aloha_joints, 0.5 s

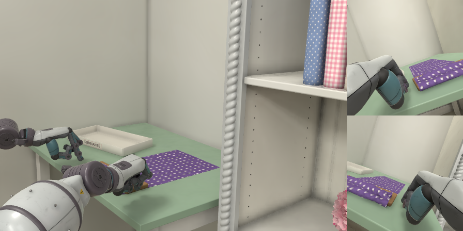R joints 32 32 -27 104 11 -29 39, 761 -137 38, 51 35 -78, 82 7 57, 0, tips 29 54 100, 26 60 154, 9 54 93. L joints 21 23 -10 109 11 -33 28, 732 209 36, 56 -26 -79, -82 -6 -57, 0, tips 30 -54 100, 26 -60 154, 8 -54 93. Torso joints 506. Base. Camera 199 -1045 496, 59 78 -22, 80 -60 2
[0.364, 0.407, -0.180, 1.910, 0.197, -0.571, 0.487, 0.00, 0.030, -0.054, 0.100, 0.026, -0.060, 0.154, 0.008, -0.054, 0.093, 0.555, 0.552, -0.470, 1.821, 0.191, -0.498, 0.678, 0.00, 0.029, 0.054, 0.100, 0.026, 0.060, 0.154, 0.009, 0.054, 0.093, 0.506, 0.000, 0.000, 0.000]

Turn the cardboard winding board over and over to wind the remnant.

[0.322, 0.324, -0.177, 1.845, 0.107, -0.368, 0.454, 0.00, 0.030, -0.055, 0.100, 0.026, -0.060, 0.154, 0.008, -0.054, 0.093, 0.476, 0.440, -0.418, 1.764, 0.048, -0.328, 0.650, 0.00, 0.029, 0.055, 0.100, 0.026, 0.059, 0.154, 0.008, 0.055, 0.094, 0.507, 0.000, 0.000, 0.000]
